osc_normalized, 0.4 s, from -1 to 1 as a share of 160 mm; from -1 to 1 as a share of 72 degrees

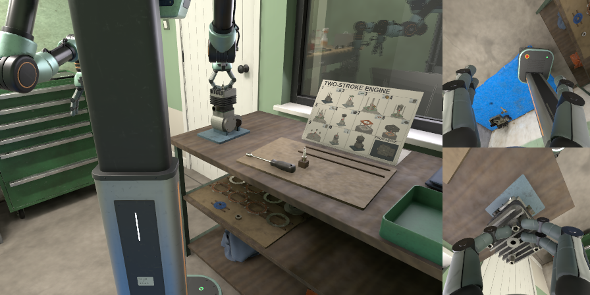R 602 -223 238, 0 0 -100, -15 99 0, 13, tips 0 -16 130, 12 15 131, -12 14 130. L 277 253 239, 0 0 -100, 0 -100 0, 126, tips 0 75 145, 12 -74 147, -12 -74 147. Base. Camera -784 -250 540, 92 3 -40, 2 -100 -2

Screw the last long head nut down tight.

[-0.014, 0.025, 0.004, -0.004, -0.005, 0.689, 0.82, 0.000, 0.016, 0.000, 0.000, -0.009, 0.000, 0.000, -0.010, 0.000, 0.000, 0.000, 0.000, 0.000, 0.000, 0.000, -1.00, 0.000, 0.000, 0.000, 0.000, 0.000, 0.000, 0.000, 0.000, 0.000, 0.000, 0.000, 0.000]
